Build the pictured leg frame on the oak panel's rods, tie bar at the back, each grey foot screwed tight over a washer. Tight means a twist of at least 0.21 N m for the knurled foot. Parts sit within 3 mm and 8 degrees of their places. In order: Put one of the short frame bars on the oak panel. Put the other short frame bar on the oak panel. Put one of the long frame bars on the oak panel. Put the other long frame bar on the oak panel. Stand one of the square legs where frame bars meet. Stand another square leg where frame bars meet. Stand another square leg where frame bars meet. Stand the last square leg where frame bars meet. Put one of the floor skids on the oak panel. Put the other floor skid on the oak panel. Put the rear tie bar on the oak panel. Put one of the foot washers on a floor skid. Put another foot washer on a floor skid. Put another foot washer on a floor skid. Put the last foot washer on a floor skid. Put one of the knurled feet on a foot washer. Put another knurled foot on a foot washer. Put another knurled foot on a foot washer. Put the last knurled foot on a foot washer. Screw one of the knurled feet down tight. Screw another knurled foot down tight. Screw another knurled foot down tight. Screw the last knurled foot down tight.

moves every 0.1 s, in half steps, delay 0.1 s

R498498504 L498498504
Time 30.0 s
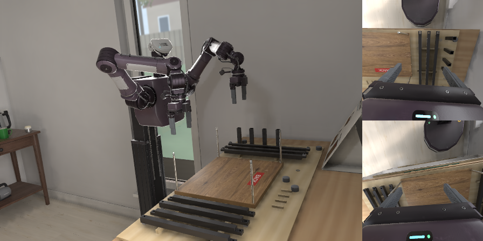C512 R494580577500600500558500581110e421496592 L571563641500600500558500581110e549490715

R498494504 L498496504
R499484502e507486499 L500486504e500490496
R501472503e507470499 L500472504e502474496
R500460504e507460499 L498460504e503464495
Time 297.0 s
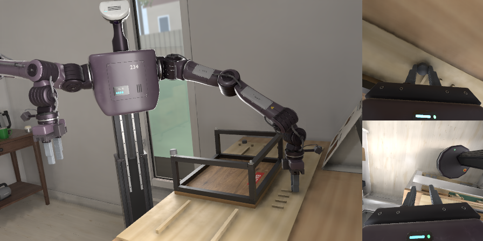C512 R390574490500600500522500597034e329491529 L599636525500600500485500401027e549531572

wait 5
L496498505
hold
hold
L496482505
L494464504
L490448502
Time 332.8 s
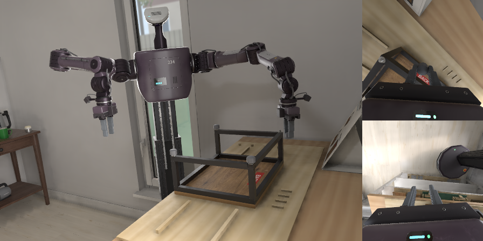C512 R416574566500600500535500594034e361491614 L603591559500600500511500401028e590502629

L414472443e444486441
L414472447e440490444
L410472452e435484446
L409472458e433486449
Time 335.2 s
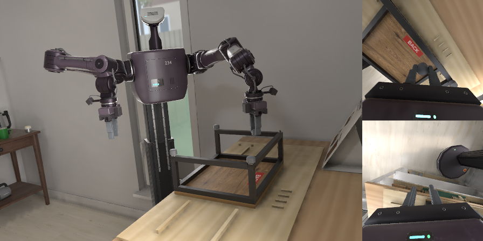C512 R428574549500600500517500599034e365491585 L570579541500600499529500404028e560496615

B517467571
B518466574
B519465577
B520464577
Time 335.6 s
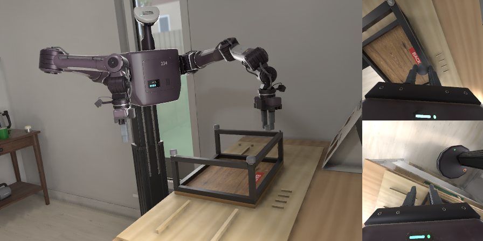C512 R446574531500600500494500600034e377491552 L587579555500600499550500413028e560496625

B519464576
B518466573
B517468569
B515471563
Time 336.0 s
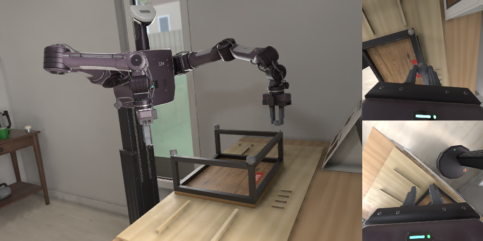C512 R468574517500600500472500596034e396491522 L600579572500600499568500427028e558496635

B513474556
B511478548
B509482539
B507486529
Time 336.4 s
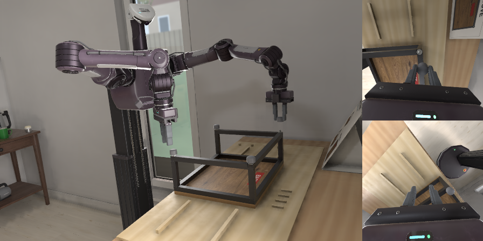C512 R484574511500600500458500591034e412491505 L606579586500600499578500438028e556496642

B504491518
hold
hold
hold
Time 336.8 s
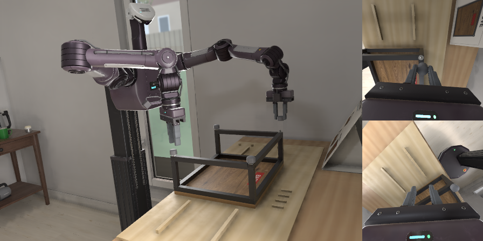C512 R488574510500600500455500589034e416491502 L607579588500600499580500440028e555496643

hold
hold
hold
L499498506
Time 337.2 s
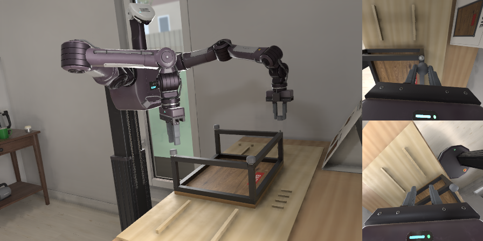C512 R488574510500600500455500589034e416491502 L607579589500600499580500440028e555496642

L499496513500498500500
L498498514
L496504514500498500500
hold
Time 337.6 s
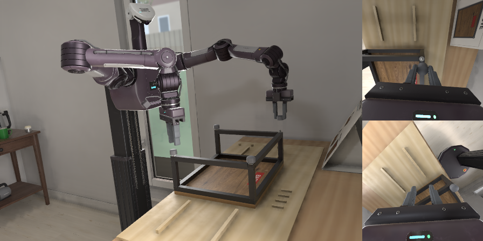C512 R488574510500600500455500589034e416491502 L607579590500600499581500441028e555496644

hold
hold
hold
hold
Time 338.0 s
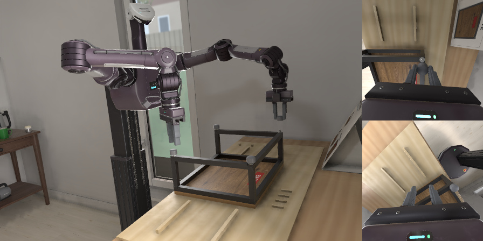C512 R488574510500600500455500589034e416491502 L607580590500600500581500441028e555496644

L498500508
L499500511
L498500510
hold
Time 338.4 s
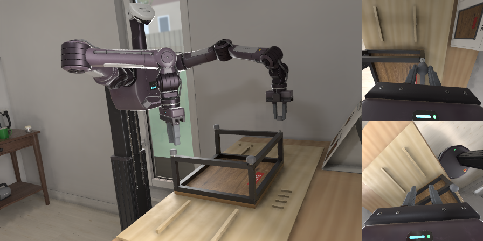C512 R488574510500600500455500589034e416491502 L607580591500600500581500441028e556496645

hold
hold
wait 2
L497510503
L497520503
